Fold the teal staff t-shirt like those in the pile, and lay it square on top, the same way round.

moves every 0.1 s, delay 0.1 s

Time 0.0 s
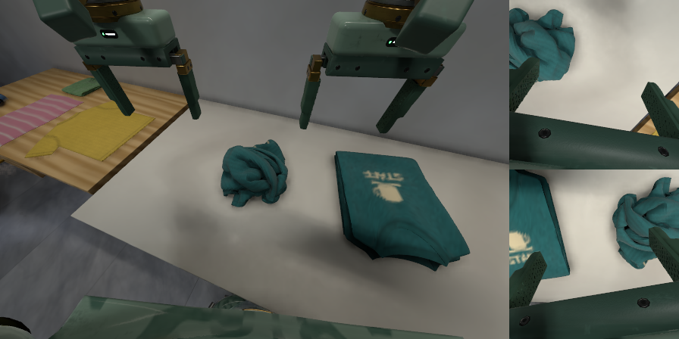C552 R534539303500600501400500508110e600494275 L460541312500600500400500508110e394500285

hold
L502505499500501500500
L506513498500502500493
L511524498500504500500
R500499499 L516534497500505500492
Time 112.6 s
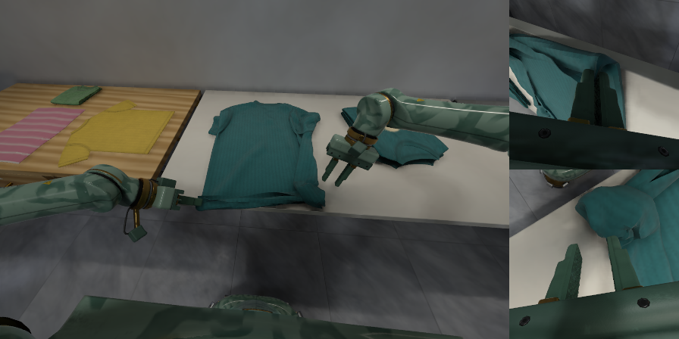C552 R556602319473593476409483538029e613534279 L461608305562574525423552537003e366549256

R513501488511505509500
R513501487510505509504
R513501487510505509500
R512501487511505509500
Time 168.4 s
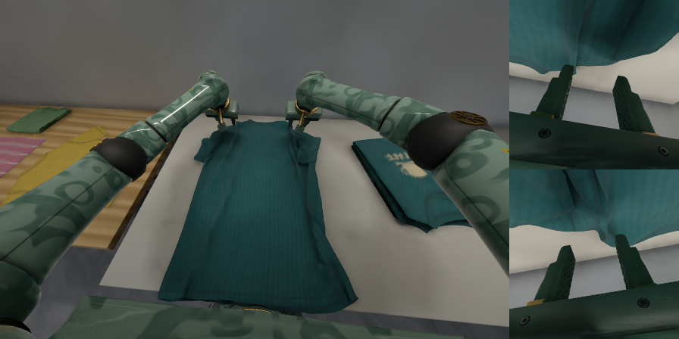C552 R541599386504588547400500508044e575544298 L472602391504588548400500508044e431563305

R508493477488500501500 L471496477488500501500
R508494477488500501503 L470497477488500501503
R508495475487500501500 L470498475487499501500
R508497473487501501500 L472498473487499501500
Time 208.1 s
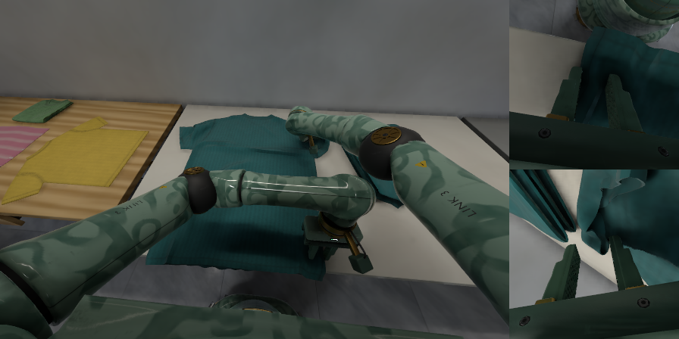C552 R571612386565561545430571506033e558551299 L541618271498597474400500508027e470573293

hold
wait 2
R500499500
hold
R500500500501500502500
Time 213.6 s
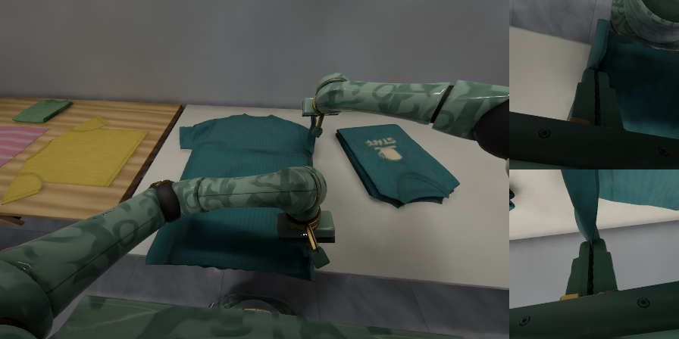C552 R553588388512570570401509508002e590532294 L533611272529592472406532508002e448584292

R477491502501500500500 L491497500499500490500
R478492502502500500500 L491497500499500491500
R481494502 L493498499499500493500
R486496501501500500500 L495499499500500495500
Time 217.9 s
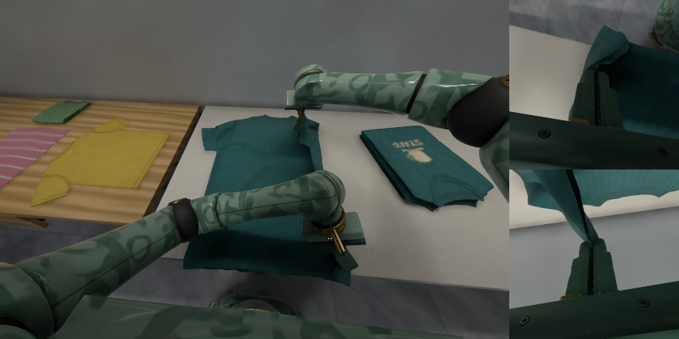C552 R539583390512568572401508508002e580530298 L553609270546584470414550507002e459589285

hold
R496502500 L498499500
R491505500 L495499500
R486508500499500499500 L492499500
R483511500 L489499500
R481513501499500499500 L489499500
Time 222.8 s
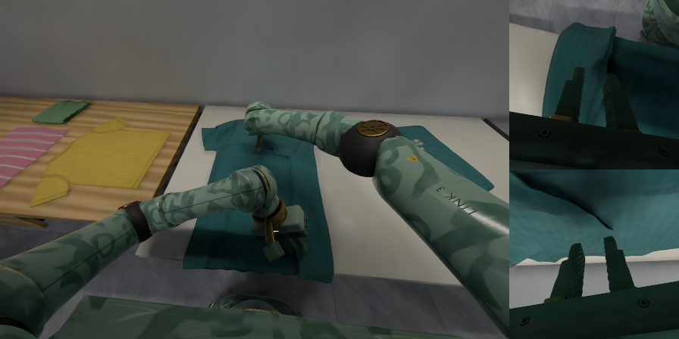C552 R511608387516574566401514508022e548547299 L526607273552580470417556507022e431592285

R502475477494501503500e525476503 L464474519504499511500
R503479479493501504500e521481502 L460476521504499513503
R503482479492501504500 L457479523505498514500
R503485479492501504500 L456483525505498514500e475460514
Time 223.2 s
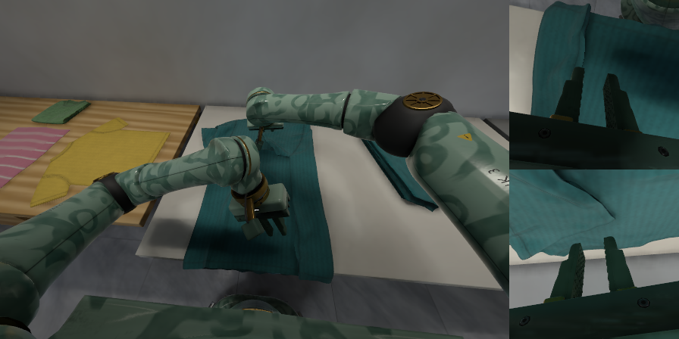C552 R511598377513579560401510508022e559537300 L511597281540589476410543508024e423576296

R503489478492501504500 L456488527505498514500e475465508
R503492476491501503500 L457493529505499513500e475469504
R502495472490501503500 L458497532507499511500e474477498
R500496469490500503503 L459499536510499508500e473486492
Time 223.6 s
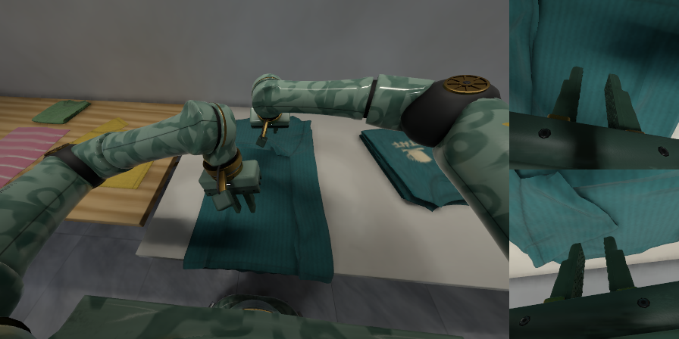C552 R513593367509586550401506508022e566532300 L493591293522596484403524508025e411561300

R498498466490500502500 L461500537510499506503e474492489
R496498465490501502500 L462500538510499505500e476495488
R494498464490501502500 L463500539510499505500e479497488
R492499463490500502500 L464500540510499505500e482499489
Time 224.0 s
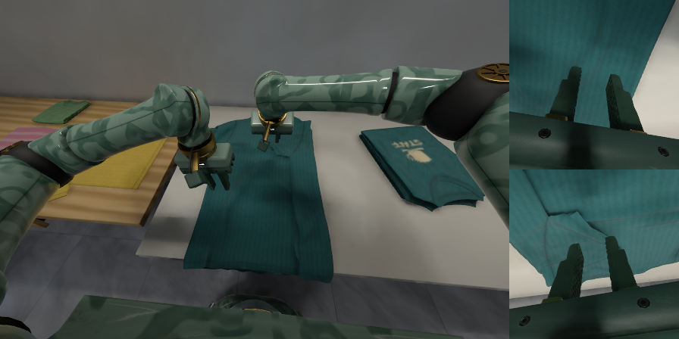C552 R512592354506592538400503508025e572528299 L476591309514599498401514509028e400557296

R490498461490500502500 L466500541510499505500e486501490
R488498459489501502500 L468500543511499505500e490503492
R486499457489501502500 L471500545511499506500e495505495
R483500455488500503500 L474500547512499506503e500508497
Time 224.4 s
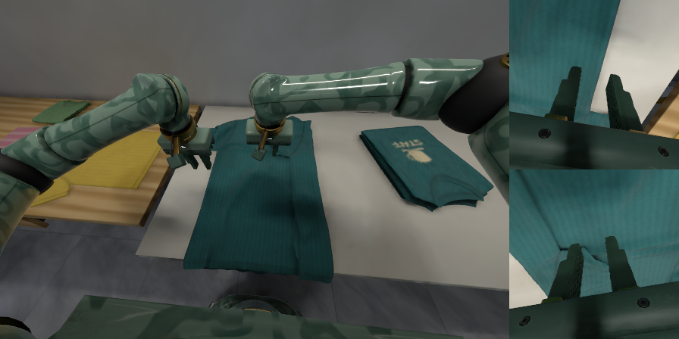C552 R508591337503597525400501508025e573525299 L462591327508599513401506509028e394558291

R480501454488500502500 L479501547511499503500
R477503453487500501500 L483502547510499501500
R472506454487500501500 L486505544509500500500
R469509456488500501503 L489506541509500500500
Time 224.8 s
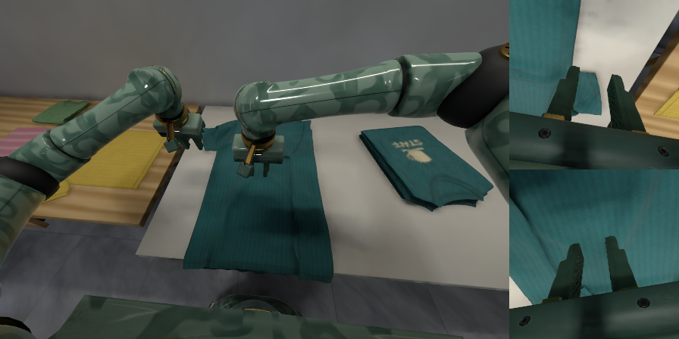C552 R500592317501600508400500508025e569523299 L453592347503596528400501508031e395561291

R468511458489500501500 L490508537508500500500
R467512461490500502500 L491508534508500500500
R465512463491500502500 L491509532508500500500
R464513464491500501500 L492509530508500500503
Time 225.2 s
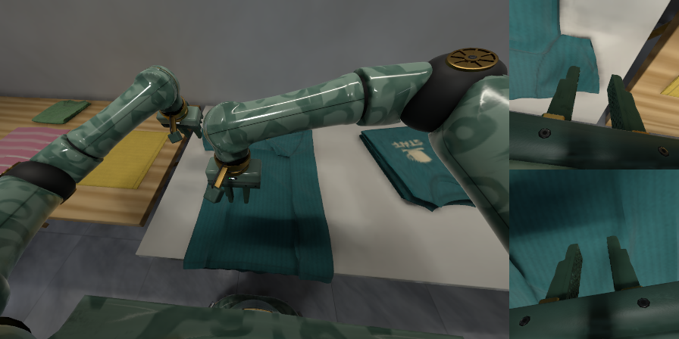C552 R487597300500600492400500508028e557526300 L448595364504592538400500508031e399565292

R464514465491500501500 L493510528507500500500
R465513467492500501500 L494510526506500500500
R471510473494500501500 L496508520505500500500
R479508481496500501500 L498505514505500500500
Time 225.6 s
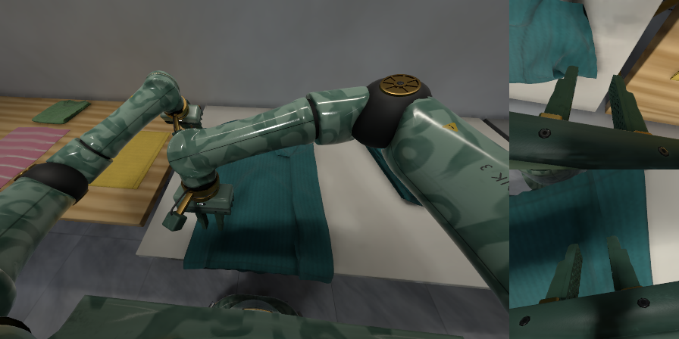C552 R471603284499598479400501508028e542532298 L445599376504589546400500508034e403568293

R489504490497500501500 L499502507
L500501502
hold
hold
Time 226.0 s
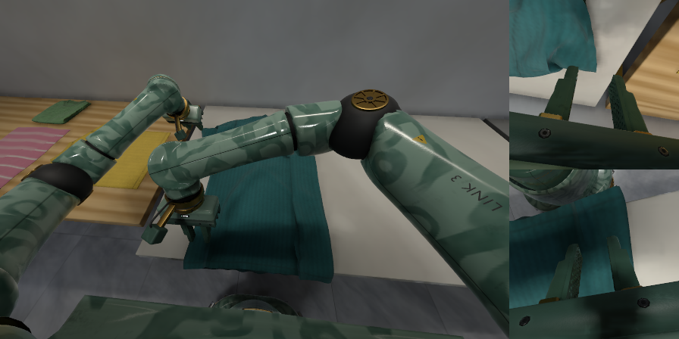C552 R466605279498597474400501508028e537535297 L445600380504587550400500508034e404569293

R499500499 L500501504500498499500
R497502499500500499500 L501504510499496499500
R494504499 L502508515499493499500
R492505499500500498500 L502510519499491498500
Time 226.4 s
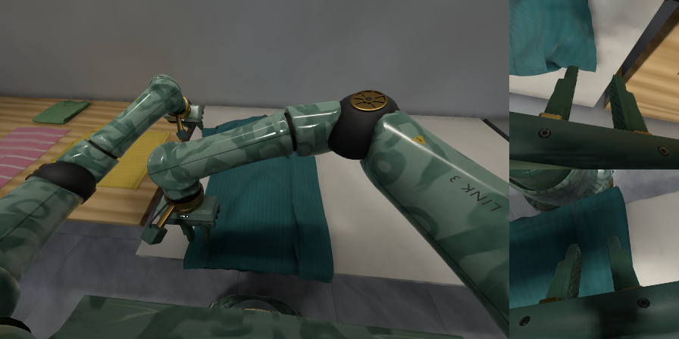C552 R465606279499597474400501508028e536536297 L445601383503587549400501505034e406569295

R492507498500500498500 L502512520499490498500
R492508498500500498500 L502513519499490498500
R491509498501500498500e488511495 L502515518500491499500
R491511497e490518495 L501515518500493499500
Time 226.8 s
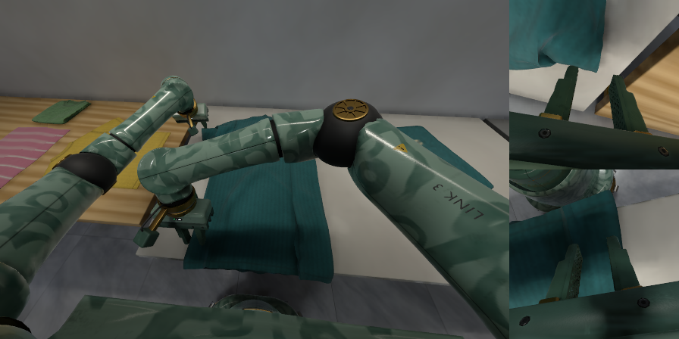C552 R462609279502596473400504508028e530538295 L446607391499588547400504491034e416567299

R491514496500500500500e494532494 L500517517
R492516496e497544491 L500516514
R494516497e498539491 L500515508
R498513499e499524494 L500511503
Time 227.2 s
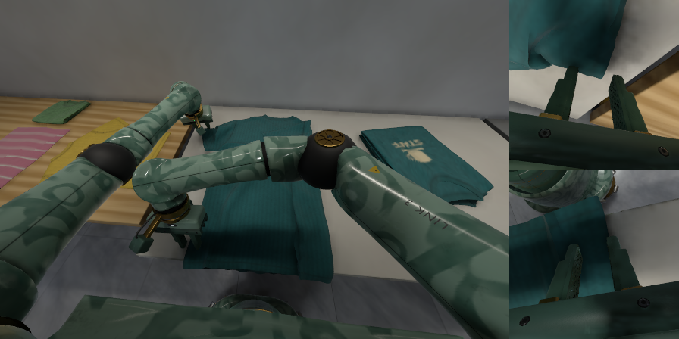C552 R458615278503596473400505508028e527551292 L446614398497588546401505485034e426564303

R500507499e500511497 L500506500
Re500504499 L500502500
hold
R500500500
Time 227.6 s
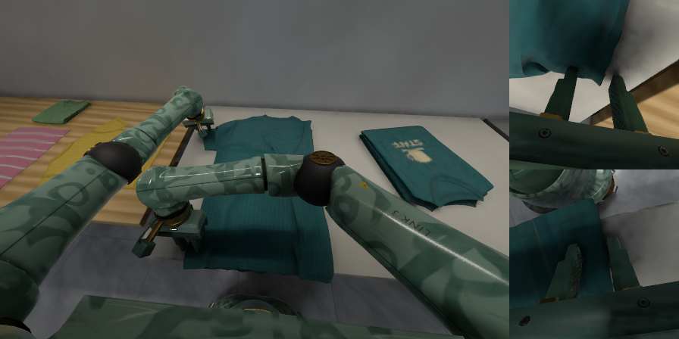C552 R457618278503596474400505508028e527557290 L446617400497588547401505485034e428564304

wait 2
L500501499
R500501500 L500502500
R500502500 L500503500
R500502500
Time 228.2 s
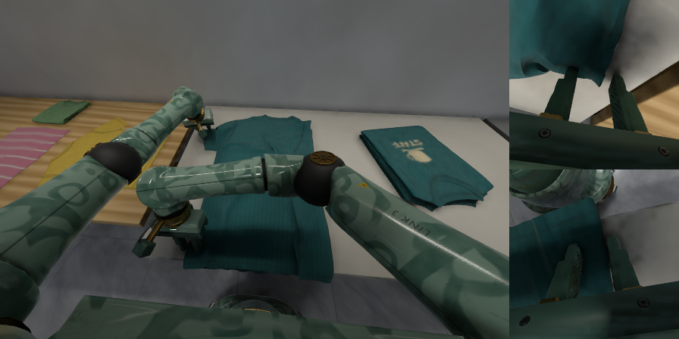C552 R457618278503596474400505508029e527557290 L446617400497588547401505485034e428564304

L500504500
hold
R500503500
hold
L499503499500500501497
R500502500
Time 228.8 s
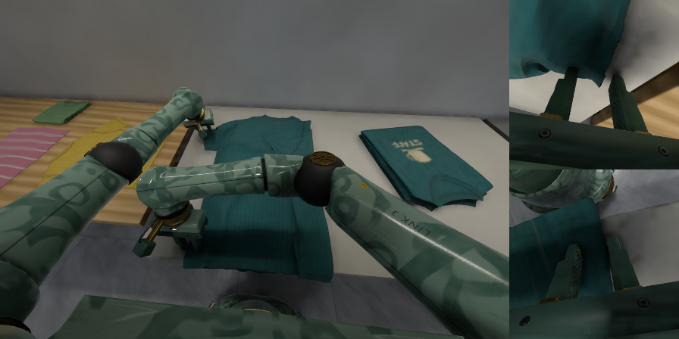C552 R457618278503597474400505508028e527558290 L446618400497588547401505485034e428564304

R500502500500500499494 L500502500499500500494
R501502500
R501502500500500500495 L499502500499500500494
R502502500 L499502500500500501500
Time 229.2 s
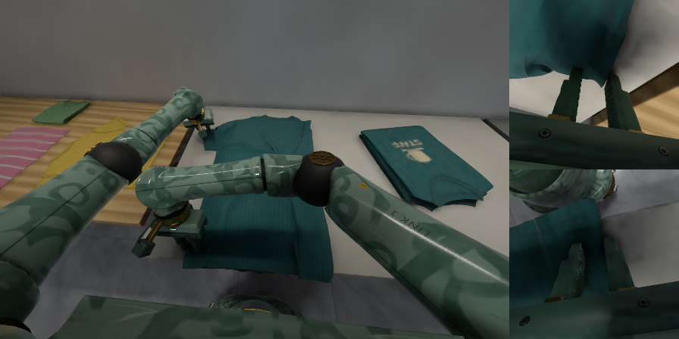C552 R457618278503596474401506508023e527557290 L446618400497588547401505485025e428564304

R502502500500500500496 L499502500500500501493
R502502499
R503502499500500500493 L499503499500500500493
R504502500500500500493 L499502499500500500493
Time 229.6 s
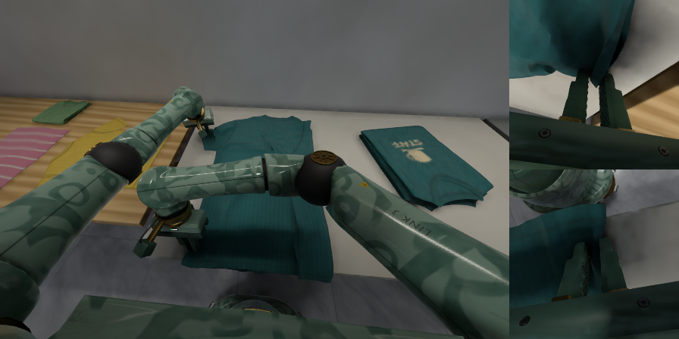C552 R458618278503596474400505508013e528557290 L446617400497588547401505485013e428564304

R503502500
hold
R502502500
hold
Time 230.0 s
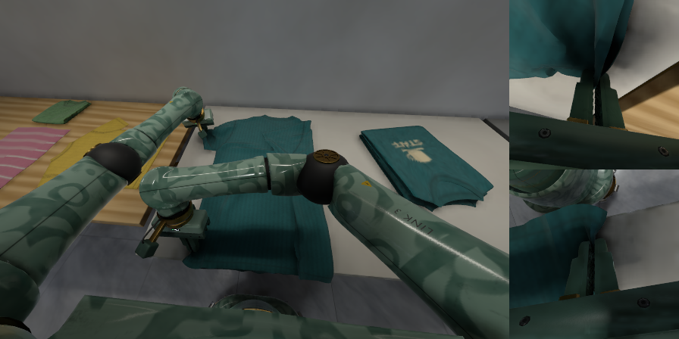C552 R459618278503597474400505508004e529557291 L446617400497588548401505485004e428565304

hold
hold
R501500500500500500500 L500497500501500501500
R501498500500500501500 L500490500502501502500
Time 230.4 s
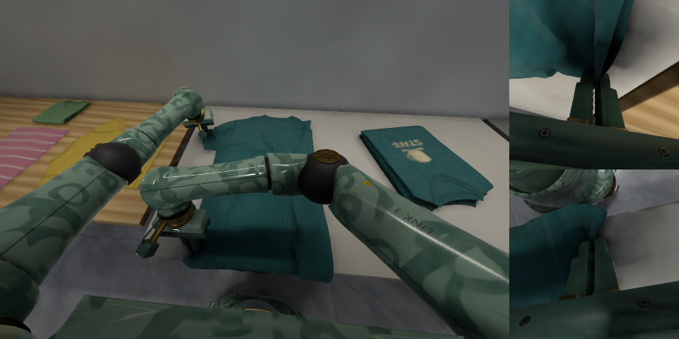C552 R459618278503596474400505508004e529557291 L446617400497588548401505485004e428565304

R502495499500500502500 L501481499504503502500
R503492498500500503500 L504475498506504502500
R505492499500500505500 L507474497506504502500
R507493499501500507500 L510476498506503502500
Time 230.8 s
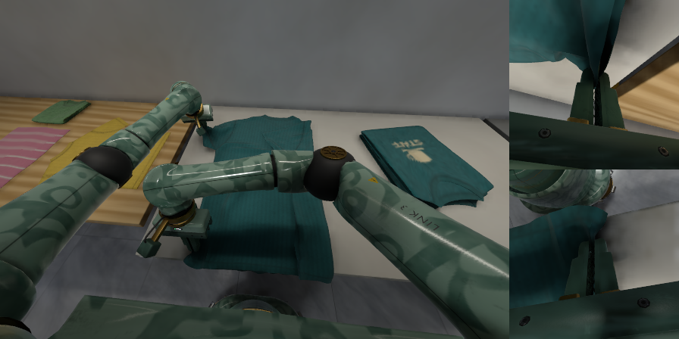C552 R460616277499597474400501508004e532557292 L447609399497584554401503490004e423566302

R508493499501500508500 L513477498506503502500
R508492499500500509500 L515478497506503503500
R509493498500500508500e525510503 L517479497506503502500
R509493498500500508500 L519481497505503501500
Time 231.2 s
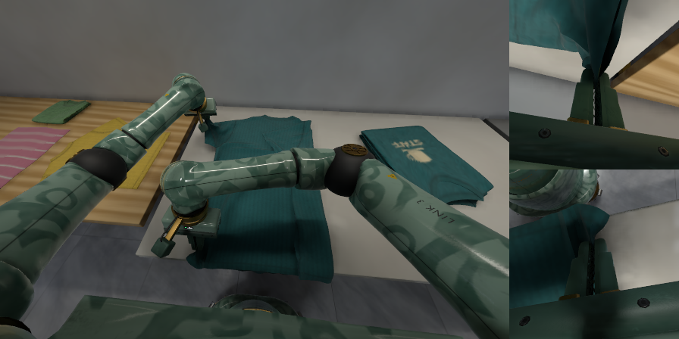C552 R463612277487596475401489508004e541558295 L453599398496579561400500494004e420566301

R508494499500500508500 L521484497504503501500
R508495499501500507500 L522485498504503501500
R508495499501500507500 L523486498504503501500
R508495498500500507500 L524488497503504501500
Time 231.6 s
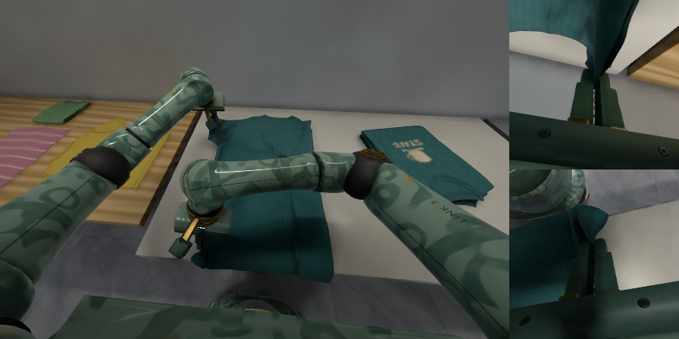C552 R467610277476594476403478508004e551562295 L462592397498575567400499499004e421566301

R508496498500500507500 L525491497503503501500
R508497499501500507500 L526492497503503501500
R508497499500500507500 L526493497502503501500
R508498498500500506500 L526494497502503500500
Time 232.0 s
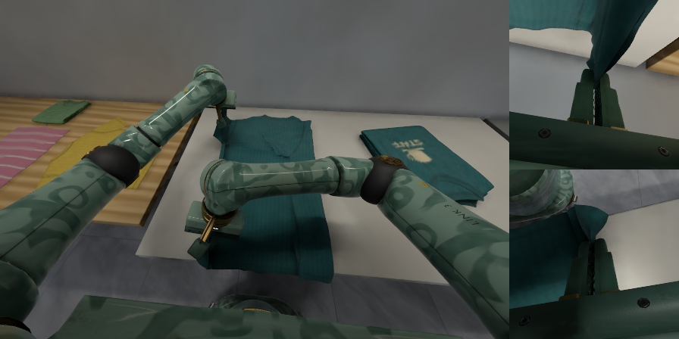C552 R470608277466591477406467508004e560565295 L473588396500572570400497503004e426566303

R508498498500500506500 L525495498502502500500
R507498498500500506500 L526495497501503500500
R507498499501500506500 L526496497501503500500e514495504
R507499499501500505500 L525497497501502500500
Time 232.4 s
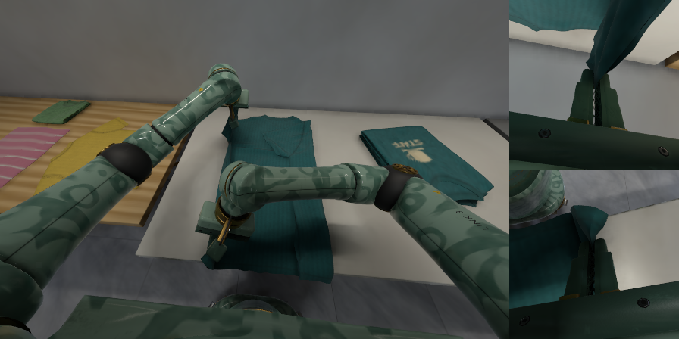C552 R474607276458588478409458508004e568569293 L484586394503570571400497507004e433565304

R506499499500500504500 L521498498501502500500
R504499499500500503500 L515498498
L507499499
hold
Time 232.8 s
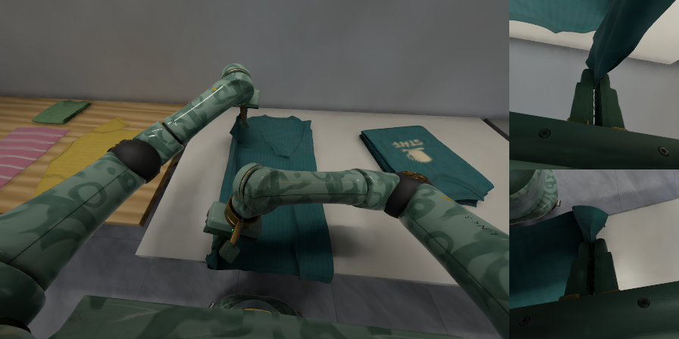C552 R476607276453586478412453507004e573571290 L492586394504570572401497509004e438564305

R500500499
hold
hold
hold
hold
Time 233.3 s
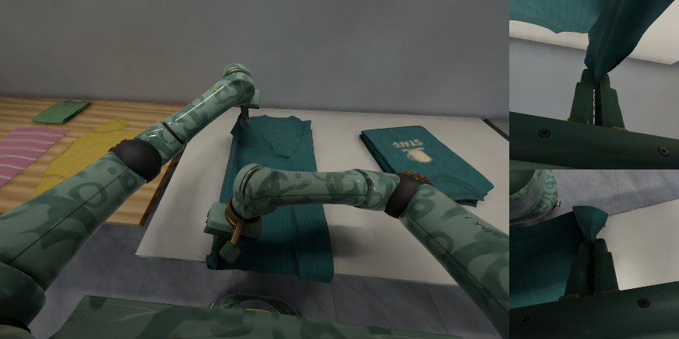C552 R476607276453586478412453507004e573572290 L492586394505570572400497509004e439564305

R500500499
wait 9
R498500500 B500498500
R495500500 B500495500
R492499500 B500492500
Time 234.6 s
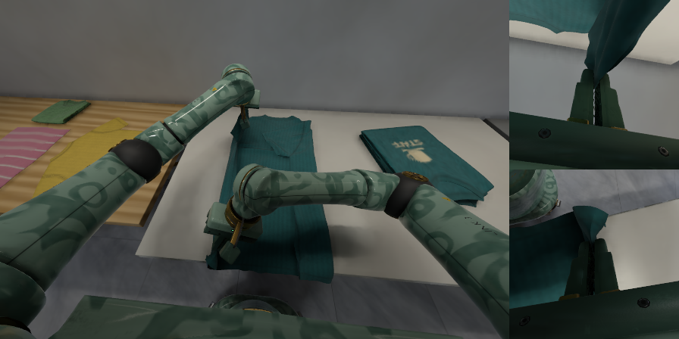C552 R476607276453586478412453507004e573572290 L492586394505570572400497509004e439564305

R490499500 B500490500
R488500500 B500488500
R486500501 B500487500
R486499501 B500486500
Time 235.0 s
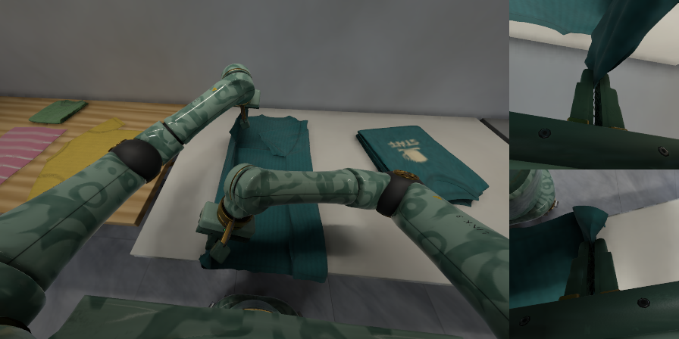C552 R472607276453586478412454507004e569572291 L492586394505570572400497509004e439564305

R487499501 B500486500
R489499500 B500488500
R490500500 B500490500
R492500500 B500492500
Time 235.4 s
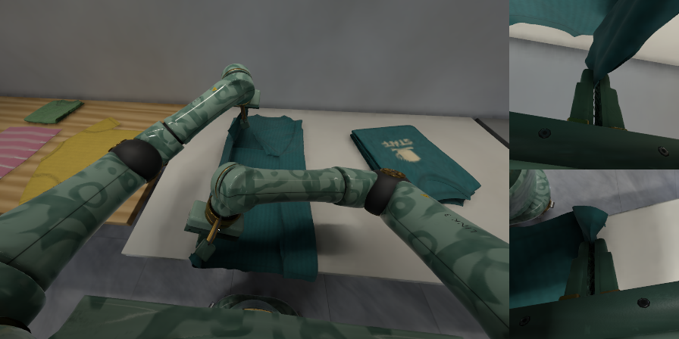C552 R466607277453586478412454507004e563571292 L492586394504570572400497509004e438564305

R496500500 B500495500
hold
hold
hold
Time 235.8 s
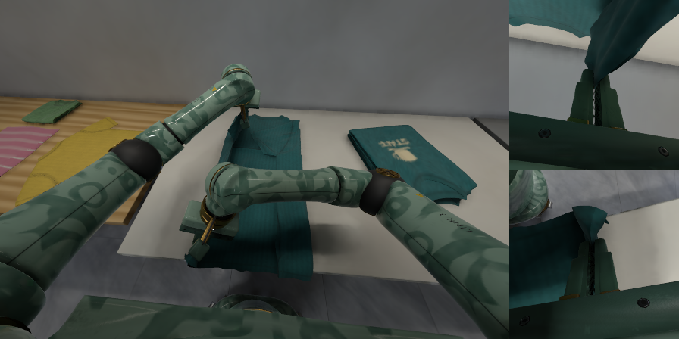C552 R464607277453585478412453507004e561571292 L492586394504570572400497509004e438564305

hold
hold
hold
R502500499500500501500 L504501499
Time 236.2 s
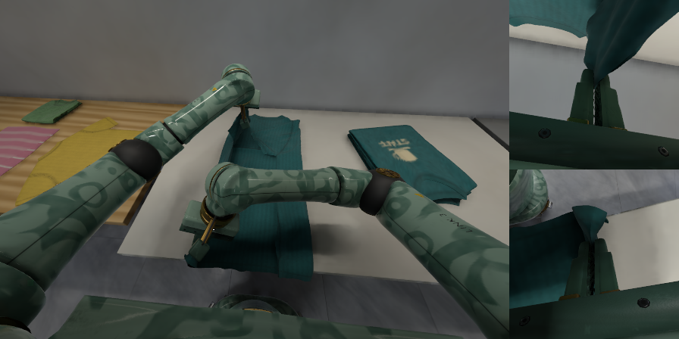C552 R464607277453586478412453507004e561571292 L492586394505570572400497509004e439564305

R505500499 L510503498500501501500
R508499499500500502500 L516505498
R509500499500500503500 L519507498501501501500
R510501499500500503500 L521510497501502502500
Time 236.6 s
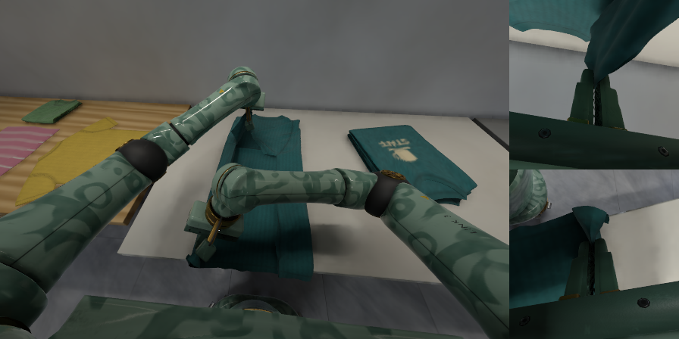C552 R466607277451584478413451507004e564572291 L497588393505570572401496510004e442564305

R511501499500500503500 L521512496
R511501498500500503500 L519512497500502501500
R511502498501500503500 L518514497500502501500
R511503498 L517515497499502502500
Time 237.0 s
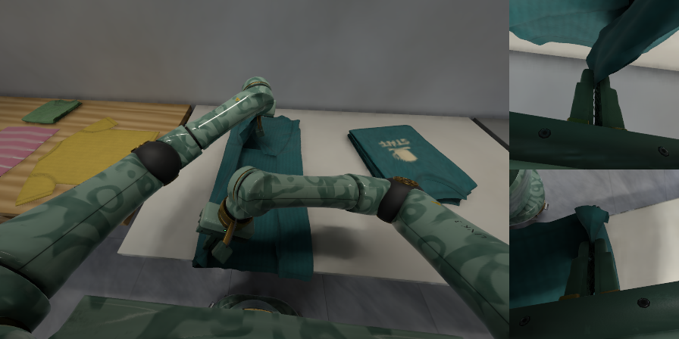C552 R471608276447582478415447507004e570574289 L506593392505569572401494513004e449564304

R511504498500500502500 L516516497
R510504499500500503500 L515516497500501501500
R510504498500500503500 L515517497499502502500
R510505498500500502500 L515517497498502502500
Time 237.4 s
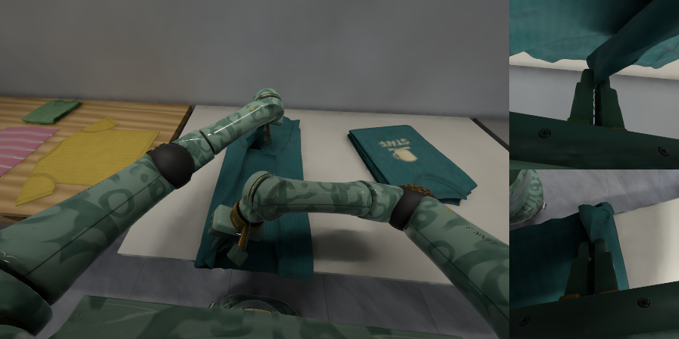C552 R476610276444580479417444507004e577577286 L513601391505570571402491515004e456564302

R510505499500500502500 L514517497499502502500
R508504499500499502500 L511514498499502502500
R506503499 L507510498
R503502499500500501500 L504504499
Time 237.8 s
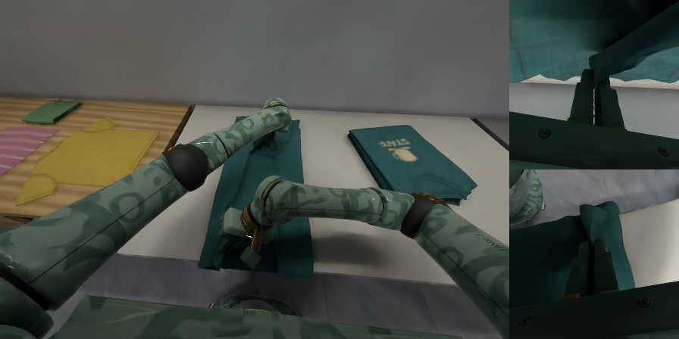C552 R479612276442578479419442506004e582579283 L518607391504572569402489518004e465563300

hold
hold
L500500499
hold
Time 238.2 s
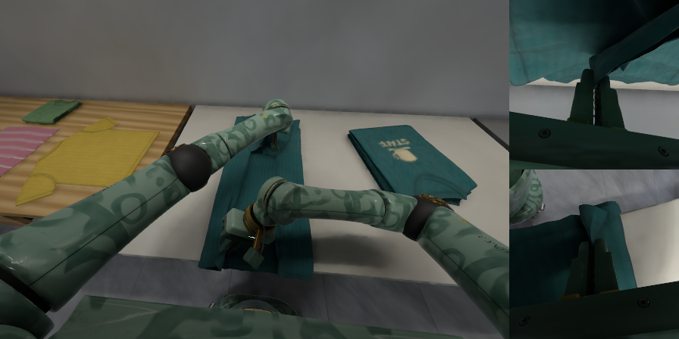C552 R480612276441578479420441507004e584580282 L519608391505572569402489518004e466563300

hold
hold
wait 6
R504500499500500501500 L504503499500501501500
R508501499 L508507499
